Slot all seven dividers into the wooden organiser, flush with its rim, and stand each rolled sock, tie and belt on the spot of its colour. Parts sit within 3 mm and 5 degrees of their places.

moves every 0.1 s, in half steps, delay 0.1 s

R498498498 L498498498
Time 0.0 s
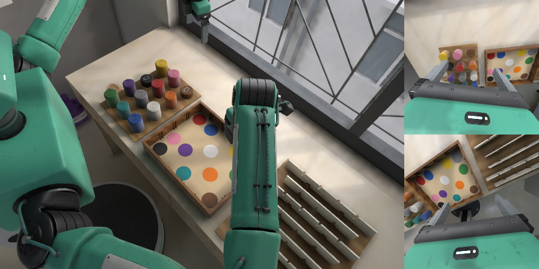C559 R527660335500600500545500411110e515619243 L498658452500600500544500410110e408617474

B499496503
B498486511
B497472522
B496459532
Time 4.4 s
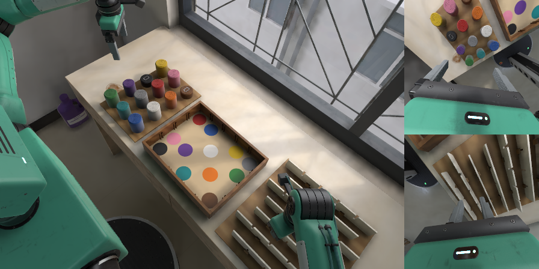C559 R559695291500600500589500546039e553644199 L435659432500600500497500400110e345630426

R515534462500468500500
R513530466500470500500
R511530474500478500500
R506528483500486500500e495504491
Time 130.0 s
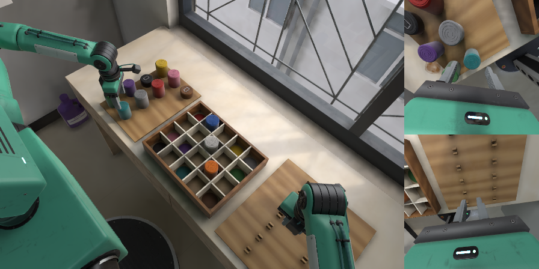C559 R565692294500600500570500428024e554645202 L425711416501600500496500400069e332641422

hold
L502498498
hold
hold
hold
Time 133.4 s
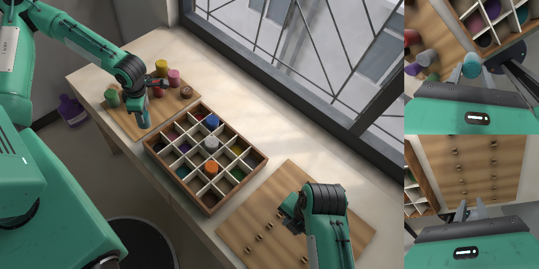C559 R565692294500600500570500428024e554645202 L454698386500600501496501400044e374624430

L578498420e626478478
L580498420
L578498422
L574500423
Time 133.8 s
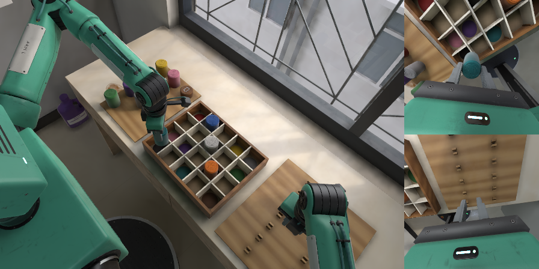C559 R565692294500600500570500428024e554645202 L471698368500600500496500400044e401619425

L565508432
L553516446e580506465
L532528467e555510474
L514536484
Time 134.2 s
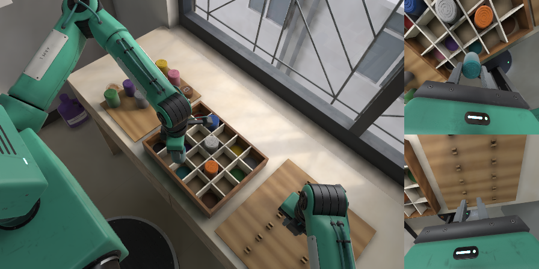C559 R565692294500600500570500428024e554645202 L486700353500600500496500400044e422619417

L503530495
L500520498
hold
L496502501502500500500
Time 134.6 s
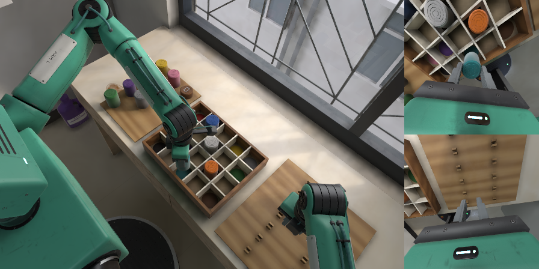C559 R565692294500600500570500428024e554645202 L488706351500600500496500400044e427622415

hold
hold
hold
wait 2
L496496503
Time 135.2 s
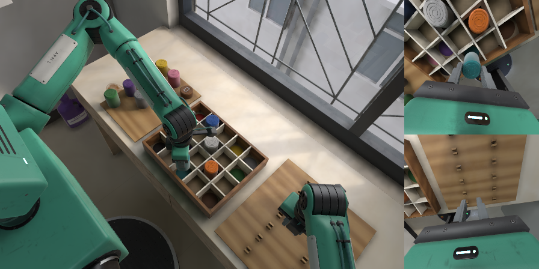C559 R565692294500600500570500428024e554645202 L488707351500600501496501400044e427622415

hold
L496498501
hold
hold
L498512498
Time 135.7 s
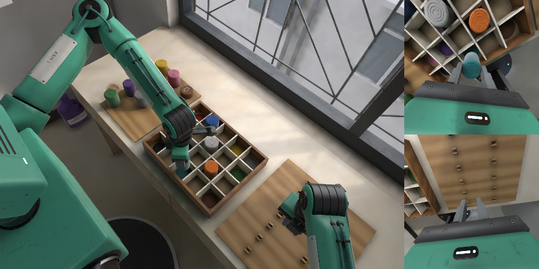C559 R565692294500600500570500428024e554645202 L488707351500600501496501400044e427622416

L497526496498500500500
L498540498
L498550500
L498550498
